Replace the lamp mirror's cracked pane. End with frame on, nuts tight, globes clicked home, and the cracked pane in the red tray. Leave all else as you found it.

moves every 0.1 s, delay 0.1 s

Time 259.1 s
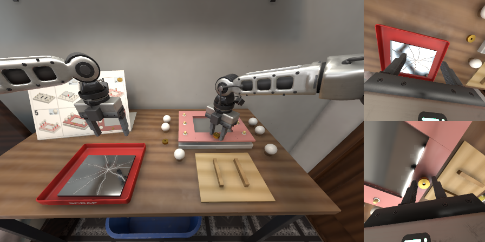C536 R542586347500600500574500433038e587510294 L445569331500600500600500501088e393514281 E506536

R500500500500445500500
R500500500500445500500e502504501
R500500500500445500500
R500500500500445500500
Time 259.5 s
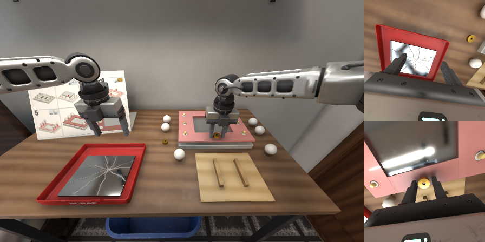C536 R542586347500600500600500507038e588513294 L445570331500600500600500501088e393514281 E506536

R500501500499444500500
R500500500500444500500
R500500500500445500500
R500500500500445500500
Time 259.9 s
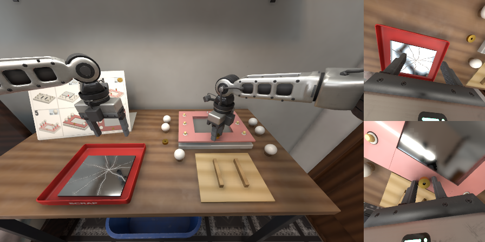C536 R542586347500600500562500578038e590517295 L445570331500600500600500501088e393514281 E506536

R500500500500445500500e500503501
R500500500500444500500
R500500500500444500500
R500500500500445500500
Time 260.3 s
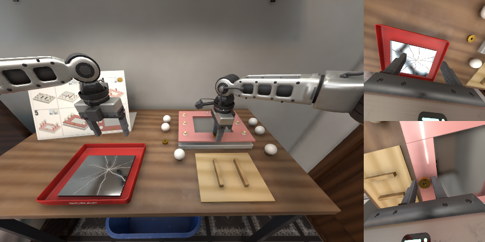C536 R542586347500600500485500599038e590518295 L445570331500600500600500501088e393514281 E506536

R500500500500445500500
R500500500500445500500
R500501500500445499500e500502500
R500500500500444499500
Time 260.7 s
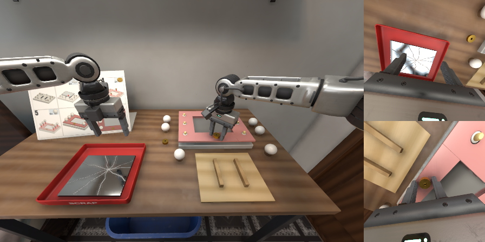C536 R542586347500600500418500557038e591521295 L445569331500600500600500501088e393514281 E506535

R499499500500444500500
R500500500499445500500
R500500500499445500500
R500500500500457500500
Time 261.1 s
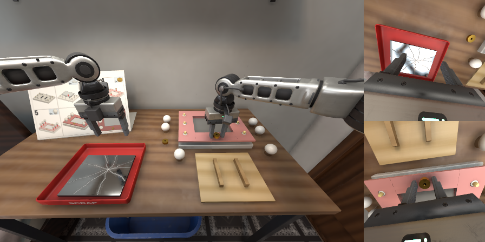C536 R542586347500600500402500479038e591522295 L445569331500600500600500501088e393514281 E506536

R500500500501478500500
hold
hold
hold
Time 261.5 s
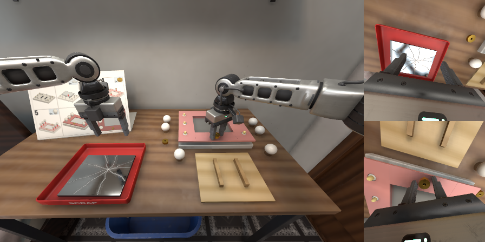C536 R542586347500600501413500451038e592523295 L445569331500600500600500501088e393514281 E506536

R500500500500501500478
hold
R500500500
hold
R500500500500512500500e499496500
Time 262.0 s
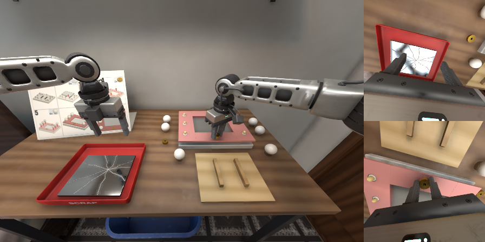C536 R542586347500600501413500451025e592523295 L445569331500600500600500501088e393514281 E506536

R500500500500534500500
R500500500500549500500
R500500500500554500500
R501500500500556500500
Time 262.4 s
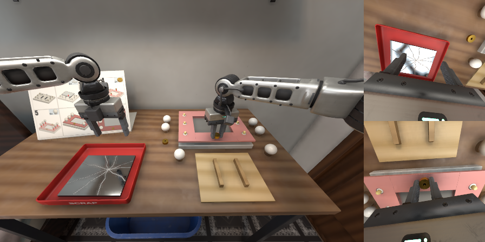C536 R542586347500600501400500492025e591522295 L445569331500600500600500501088e393514281 E506536

R501500500500556500500e499493499
R501500500500555500500
R501500500500555500500
R501500500500556500500
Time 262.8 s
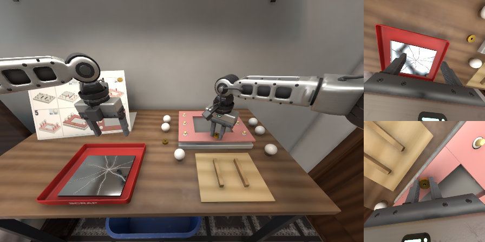C536 R541586347501600500426500567025e590520295 L445569331500600500600500501088e393514281 E506536

R501500500501556500500
R502500500501556500500
R502500499500555500500e500492498
R502500499500555500500
